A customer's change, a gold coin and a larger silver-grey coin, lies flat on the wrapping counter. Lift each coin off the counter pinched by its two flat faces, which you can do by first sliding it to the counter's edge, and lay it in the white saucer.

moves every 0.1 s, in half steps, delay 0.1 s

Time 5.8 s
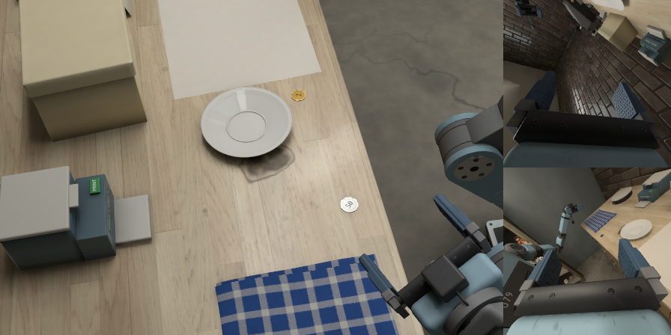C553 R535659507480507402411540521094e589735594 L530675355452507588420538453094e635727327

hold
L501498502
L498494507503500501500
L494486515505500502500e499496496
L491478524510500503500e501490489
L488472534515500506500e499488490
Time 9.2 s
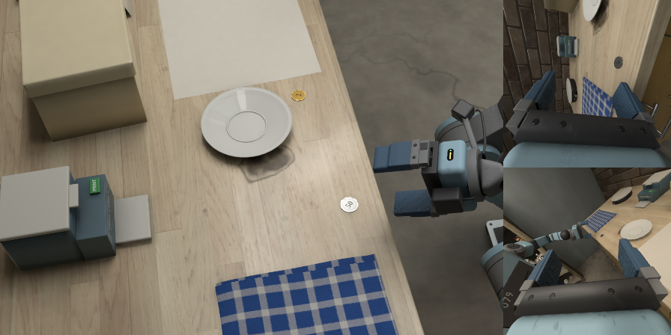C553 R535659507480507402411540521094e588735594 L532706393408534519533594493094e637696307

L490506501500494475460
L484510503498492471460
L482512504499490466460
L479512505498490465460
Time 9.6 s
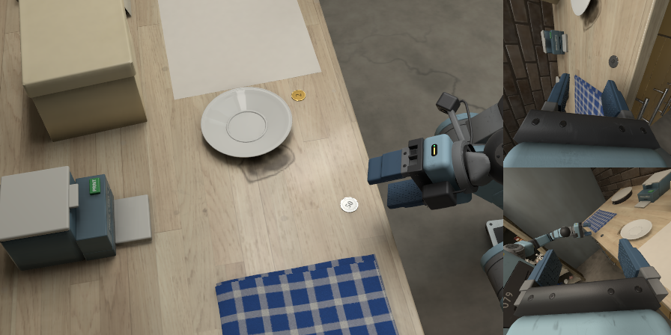C553 R535659507480507402411540521094e588735594 L530708394415551514550586495054e631695308

L475514507499490466460
L475518509501490466478
L475520509498492465500
L473520507498492465500
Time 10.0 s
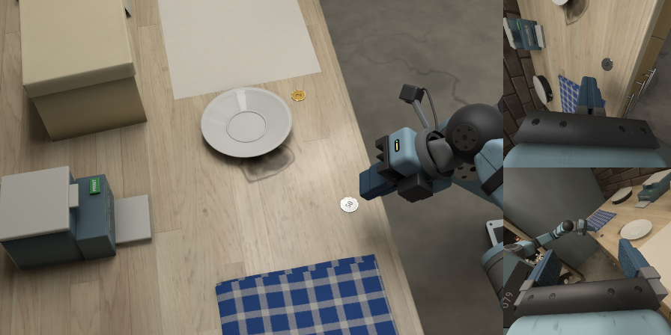C553 R535659507480507402411540521094e588735594 L524711396431572508572569499000e617697313

L473522507499490466500
L475524507499490466500
L475526509499490466500
L477528508499490466500
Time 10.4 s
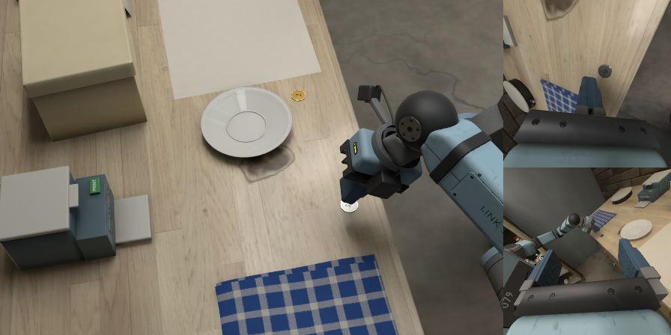C553 R535659507480507402411540521094e588735594 L518717397452588503588548504000e605698320

L481528507500490464500
L485528505500490464500
L489528504500490468500
L492524503499492473500
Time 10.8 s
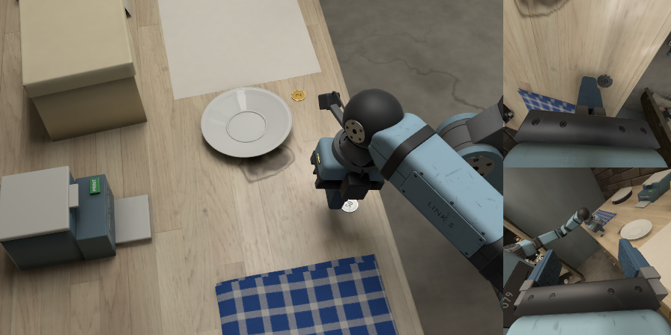C553 R535659507480507402411540521094e588735594 L514723399477597500597522512000e594699328

L496520501499494479500
L498524501499498490500
L500530500
L502520499
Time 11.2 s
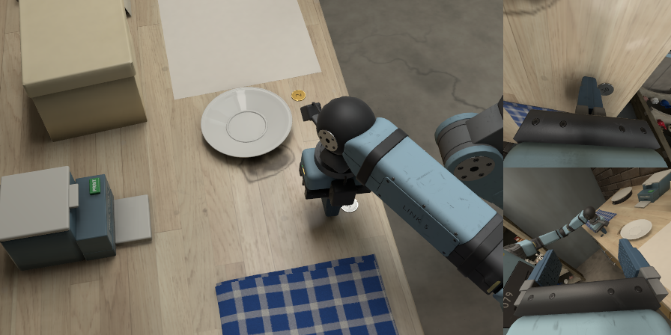C553 R535659507480507402411540521094e588735594 L514729399490599498598510515000e590700332

L500512500
hold
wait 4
L508506499
L517502500
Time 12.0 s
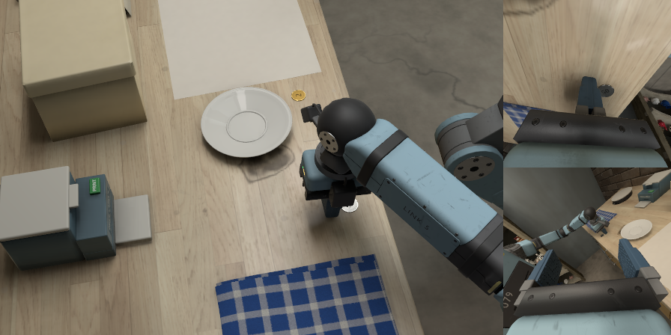C553 R535659507480507402411540521094e588735594 L514729399490599498598511515000e590701332

L530502502
L537502504
L538502506
L536502507
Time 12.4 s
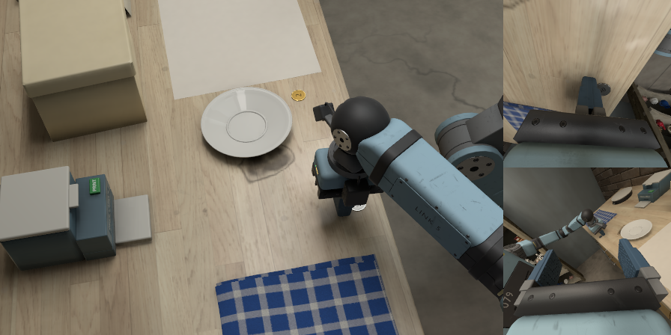C553 R535659507480507402411540521094e588735594 L519729400489599498598511515000e593701330

L531502504
L524502502
L515502501
L507500502
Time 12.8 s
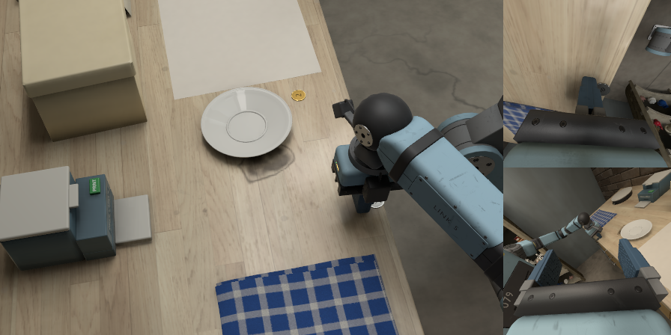C553 R535659507480507402411540521094e588735594 L526729401489599498598511515000e596702328

L503496501
L500490500501500502500
L502482499499500515500
L506478500495500529510
